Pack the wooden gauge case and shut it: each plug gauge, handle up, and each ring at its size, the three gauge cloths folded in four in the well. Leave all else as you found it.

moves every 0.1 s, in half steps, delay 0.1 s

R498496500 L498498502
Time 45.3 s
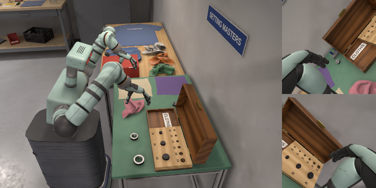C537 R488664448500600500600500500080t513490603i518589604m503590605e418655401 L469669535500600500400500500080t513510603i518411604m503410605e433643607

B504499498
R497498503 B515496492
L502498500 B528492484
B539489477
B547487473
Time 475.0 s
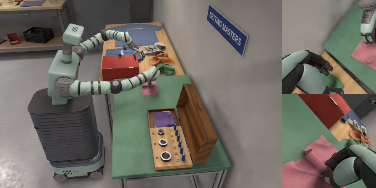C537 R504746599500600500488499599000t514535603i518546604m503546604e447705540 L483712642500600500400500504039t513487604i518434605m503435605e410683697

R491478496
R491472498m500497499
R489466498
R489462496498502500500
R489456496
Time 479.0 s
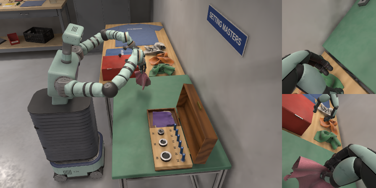C537 R491706584500600500542500591000t514534603i518546605m504545604e445687505 L483712642500600500400500504039t513487604i518434605m503435605e410683697

R495496477500508500500
R494496466500512500500
R495496458500514500500
R495498452500516500500
R494498448500518500500
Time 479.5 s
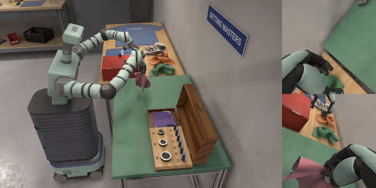C537 R490706576500600500551500586000t514534603i518546605m504545604e441686496 L483712642500600500400500505039t513487604i518434605m503435605e410683697

R494498446500520500500
R494496446500520502500
R494496446500518502500
R494498446498518500500
R494498446498520500500
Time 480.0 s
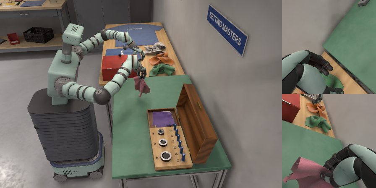C537 R490706561500600500566500575000t514535603i518546605m504545604e434685484 L483712642500600500400500505039t513487604i518434605m503435605e410683697

R494498446500520500500
R494496446500520500500
R494496446500518500500
R494498448500518500500
R494498448498520500500
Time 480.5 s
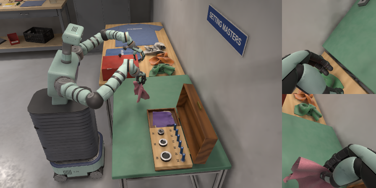C537 R489707546500600500579500561000t514535603i518546605m504545604e426684474 L483712642500600500400500505039t513487604i518434605m503435605e410683697

R496496446498520500500
R494496446500518500500
R494498448500518500500
R494498448500520500500
R494498448500520500500
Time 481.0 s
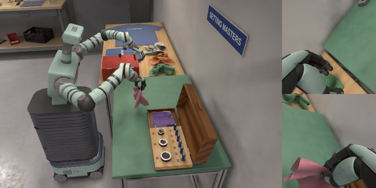C537 R488707530500600500589500545000t514535603i518546605m504545604e417682467 L483712641500600500400500505039t513487604i518434605m503435605e410683697

R494498448498520500500
R497502449498520500500
R499508451500518500500
R501514452500518500500
R503518452498518500500
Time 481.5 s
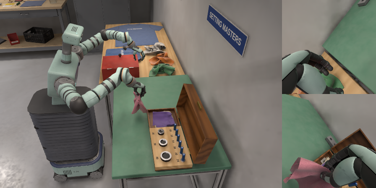C537 R488709516500600500596500528000t514535603i518546605m504545604e409681462 L483712641500600500400500505039t513487604i518434605m503435605e410683697

R505520458500518500500
R510520461500518500500
R518518469498516500500
R525518476498514502500
R532514487
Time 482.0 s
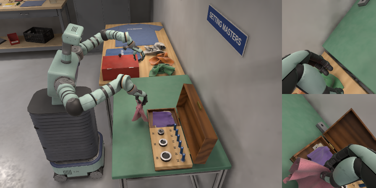C537 R492715505499600500599501512000t514535603i518546605m504545604e408682461 L483712641501600501400500504039t513487604i518434605m503435605e410683697

R540512495498502502500
R546510502499500504500
R548510505e552512531
R546512506498500502500
R546512506498500502500
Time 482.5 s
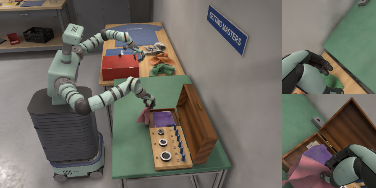C537 R504720504495600500599505510000t514535603i518546605m504545604e419686468 L483712641500600501400500504039t513487604i518434605m503435605e410683697

R546516506
R545520506500500500500
R543524507
R543524507498500500500
R543526507
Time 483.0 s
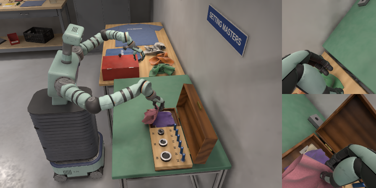C537 R516725505493600500599507510000t514535603i518546605m504545604e428690475 L483712641501600501400501504039t513487604i518434605m503435605e410683697

R543526507500500500500
R542526505500500502500
R540528505
R534526507498500500500
R530524505
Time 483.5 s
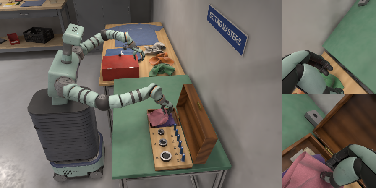C537 R530735507489599500599510510000t514535603i518546605m504545604e440696491 L483712641501600501400500504039t513487604i518434605m503435605e410683697

R523518503
R515512503
R505506503
hold
R496496501
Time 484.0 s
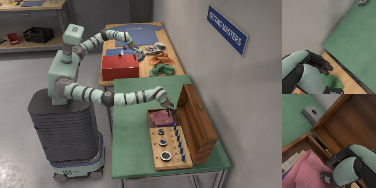C537 R535739507489599499599511510000t514535603i518546605m504545604e443698498 L483712642500600501400500504039t513487604i518434605m503435605e410683697

hold
hold
hold
hold
R492496502
hold
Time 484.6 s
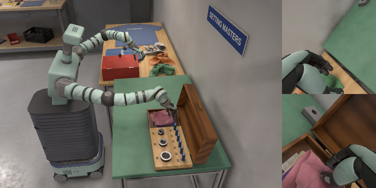C537 R535739507490599499599510510000t514535603i518546605m504545604e443698498 L483712642500600501400500504039t513487604i518434605m503435605e410683697

hold
R494496501
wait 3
Rt500507497i499495497m500498499
Rt500499500i500502499m500504500
Rt499490501i500508500m499510500
Rt499487502i500510501m500511501
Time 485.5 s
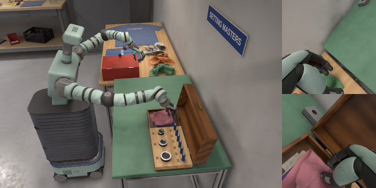C537 R535739507490599499599510510003t513533603i518548604m504548604e443698497 L483712642500600501400500504039t513487604i518434605m503435605e410683697

Rt499488501
Rt500494501
hold
hold
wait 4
R496492501
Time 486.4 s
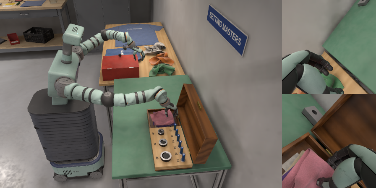C537 R535739507490599499599510510022t513522605i517557605m504557605e443698497 L483712642500600501400500504039t513487604i518434605m503435605e410683697

R498482502501500496500
R500472502500500492500
R498466500501500494500
R494460499501500496500
R489458498
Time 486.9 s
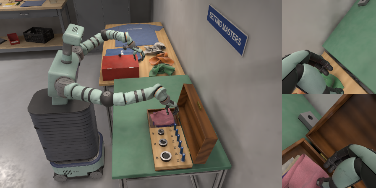C537 R536732507494600499599506510022t513522605i517557605m504557605e442695495 L483712642500600501400500504039t513487604i518434605m503435605e410683697

R483458496500500500500
R475462491500500502500
R469466489499498504500
R464470486499498504500
R462472484499498504500
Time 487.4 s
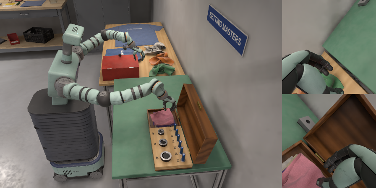C537 R529723505493600499599508511022t513522605i517557605m504557605e438691488 L483712642500600500400500504039t513487604i518434605m503435605e410683697

R460474485501498506500e482484475
R460474485501498506500
R462474484499498504500
R462476484499498506500
R462474484
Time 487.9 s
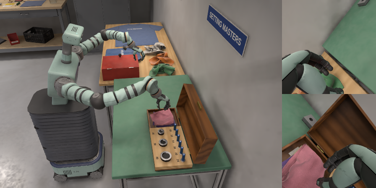C537 R519717500488599498598512513022t513522605i517557605m504557605e432687480 L483712641500600501400500504039t513487604i518434605m503435605e410683697

R462472484501498504500
R460472485499498506500
R462474484
R466478485501500504500
R473482490501498506500
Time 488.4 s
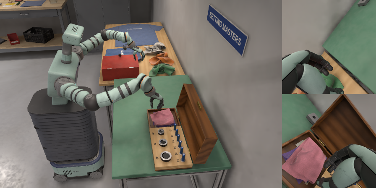C537 R509711495485599498598515514022t513522605i517557605m504557605e425684473 L483712641500600501400500504039t513487604i518434605m503435605e410683697

R478484493
R485488495
hold
hold
hold
hold
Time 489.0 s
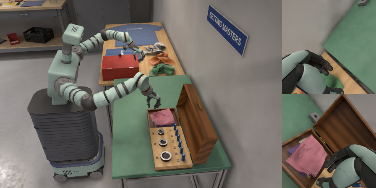C537 R506709494483598498597517514022t513522605i517557605m504557605e423683472 L483712641500600501400500504039t513487604i518434605m503435605e410683697

hold
R500498502
hold
hold
R498494500i500499500
R504486501500500498500t500497500i500502500m500503500
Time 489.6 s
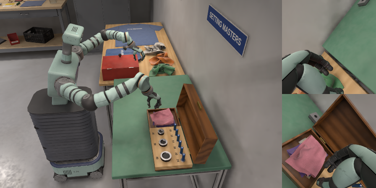C537 R507709494483598498597517514022t513522605i517557605m504557605e424683472 L483712641500600501400500504039t513487604i518434605m503435605e410683697

R511478502501500494500
R519470502500502490500
R527464502501502487500
R531458503501502485500
R533454503500502484500
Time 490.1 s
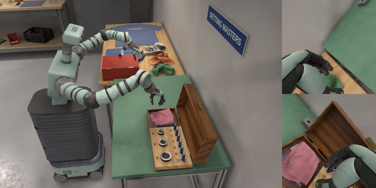C537 R514701494492600499599508513027t512519605i517559605m504560605e427681476 L483712641500600501400500504039t513487604i518434605m503435605e410683697

R533454503502502481500
R534454505502502481500
R535454502500502484500
R535454502500502484500
R532456505500502484500
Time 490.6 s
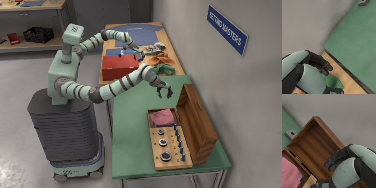C537 R524690495506600501599494512027t512519605i517559605m504560605e432679482 L483712641501600501400500504039t513487604i518434605m503435605e410683697

R528462504501502485500
R521468503501502487500
R515476501500502490500
R506486501
hold
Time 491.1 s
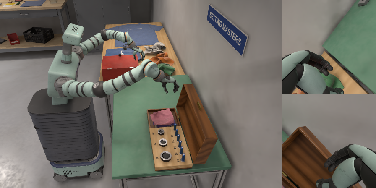C537 R532682495516599502598484510027t512519605i517559605m504560605e436675491 L483712641500600501400500504039t513487604i518434605m503435605e410683697

R496498501500500498500
R494498501
hold
hold
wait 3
R494498501
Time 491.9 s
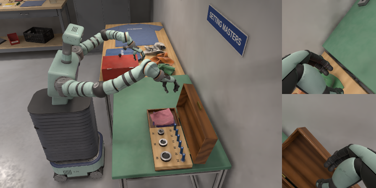C537 R531682495517599501598483510027t512519605i517559605m504560605e435675490 L483712642500600501400500504039t513487604i518434605m503435605e410683697

hold
hold
B500499500
B500490500
B500475500
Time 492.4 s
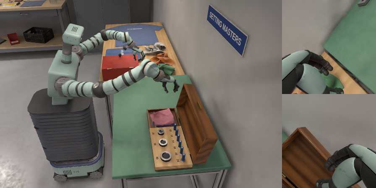C537 R531682495517599501598483510027t512519605i517559605m504560605e435675490 L483712641501600500400500505039t513487604i518434605m503435605e410683696

L497494488500500500500 B500462500
L500494482 B500457499
B500460499
R495494505 B500472500
B501488500
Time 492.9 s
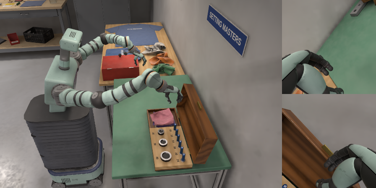C537 R534683471517599503598483510027t512519605i517559605m504560605e438675468 L486711617500600501400500505039t513487604i518434605m503435605e412683675

L495500522 B508499500
B521501500
B533501499
B542500499
B546500499
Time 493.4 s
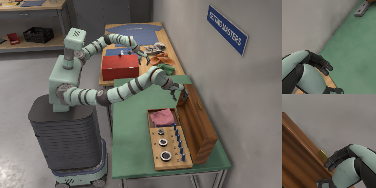C537 R547682475517599501598483510027t512519605i517559605m504560605e452675470 L499712621500600500400500505039t513487604i518434605m503435605e427683676

B546500499
B541500500
B532500500
B520500500
hold
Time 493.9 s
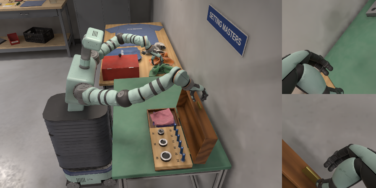C537 R566682476517599501598483510027t512519605i517559605m504560605e468675470 L519712623500600500400500505039t513487604i518434605m503435605e444683678

hold
hold
hold
hold
hold
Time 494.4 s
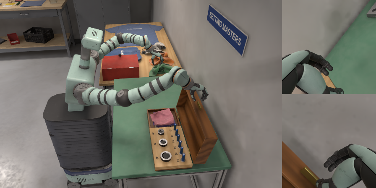C537 R566682476517599501598483510027t512519605i517559605m504560605e471675471 L519712623500600500400500505039t513487604i518434605m503435605e446683678

hold
hold
hold
hold
R498502502500500502500t500504500i500496500m500496500
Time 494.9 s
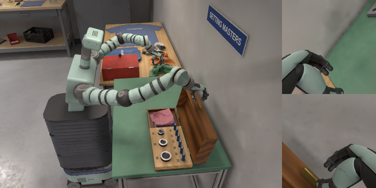C537 R566682476517599501598483510027t512519605i517559605m504560605e470675471 L519711622501600500400501505039t513487604i518434605m503435605e446683678

R501506504499500504500t501509498i500495499m500497499
R501508504499500504500t500504500i500498500m500498500
R501510504499500504500t500507498i500497499m500498499
R503514503499500506500t501513496i500492498m500496499
R503516503500500508500t500501500i500499500m500499500
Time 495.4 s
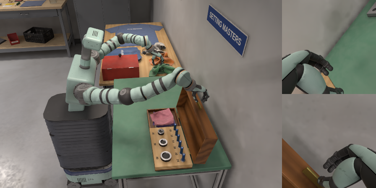C537 R568685477513599501599487510016t513526604i517554605m504556605e472675474 L519712622500600500400500505039t513487604i518434605m503435605e446683678

R499518504499500506500t500495502i500502501
R495516505
R494516501t500495501
R492514500t500498500
R492510500
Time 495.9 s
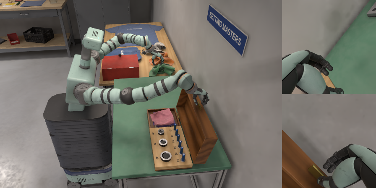C537 R568690477509600501599491510018t513524605i517555605m504555605e473677475 L519712622500600500400500505039t513487604i518434605m503435605e446683678

R492508502500500502500
hold
hold
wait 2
Rt500504500i500497500m500496500
R496498501t500508498i500495499m500498499
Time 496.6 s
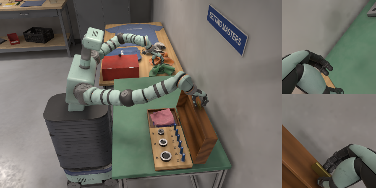C537 R568692477508600501599492510018t513524605i517555605m504555605e473678475 L519712623500600500400500505039t513487604i518434605m503435605e446683678

Rt500502500i500498500m500499500
R494498501t500504499i500497499m500499500
Rt501512496i500492497m500496499
Rt500499500i500501500m499500500
R492496502500500498500t501505498i500496499m500498499
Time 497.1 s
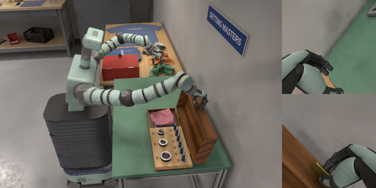C537 R568692477508600501599492510007t513531603i517549604m504552605e473678475 L519712623500600500400500505039t513487604i518434605m503435605e446683678

R488494501t501508497i500493498m500498499
R481494498502500498500t501511496m500497499
R475492499501500496500i499492497
R467490499501500496500t501507498i499492497m500498499
R463490498501500496500t500505499m500498500
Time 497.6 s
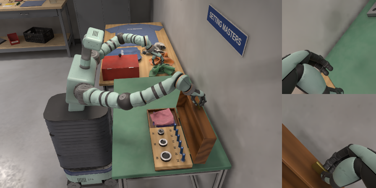C537 R564691477511599501599489509002t513535602i518549605m503550604e468680466 L519712623500600500400500505039t513487604i518434605m503435605e446683678

R460490497501500494500t500503499i500494498
R460492497500500492500t500502500i500495499m500499500
R460494497502500491500t500499500i500497499m500501500
R460496497502498489500t500498500i500498499
R460498497502498489500t500497501i500499500
